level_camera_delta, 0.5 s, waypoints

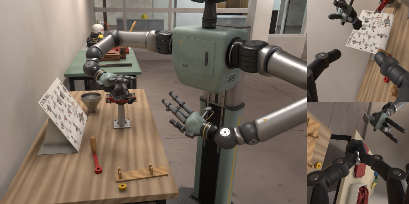R -120 394 1108, 73 36 -57, 30 -93 -21, 2, tips 0 -11 144, 23 83 143, 0 8 146, -23 82 144. L 73 420 946, -75 -4 66, 25 91 34, 49, tips 0 34 145, 23 -100 132, 0 -33 147, -23 -102 129. Base. Camera 696, 0 36 93, 100 -1 0

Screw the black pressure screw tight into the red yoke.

R508492505500500498498t500511495i500500500m500482491r500500500 L415518583564507489501t500500500i500497497m500500500r500501500 B500500500
